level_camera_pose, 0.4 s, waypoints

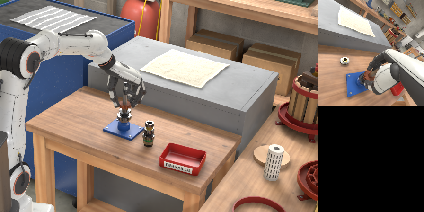R -64 960 1783, 0 100 1, 92 0 40, 39, tips 21 38 176, 34 98 178, 8 99 178, -15 61 79, -32 60 72. Camera 1088, 3 48 88, 100 -7 0
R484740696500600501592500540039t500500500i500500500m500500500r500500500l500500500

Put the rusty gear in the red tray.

R484721696500600501592500540024t504540486i497480494m500479492l501500500
